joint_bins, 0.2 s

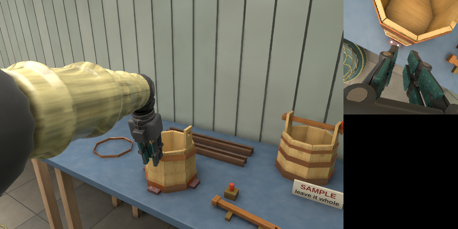R joints 141 67 37 127 97 63 19, 609 -328 165, 20 12 -97, 53 -85 0, 21. Torso joints 592. Camera 273 -903 563, 54 75 -37, 80 -59 -3

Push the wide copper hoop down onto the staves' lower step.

127 118 128 132 121 124 168 48 128
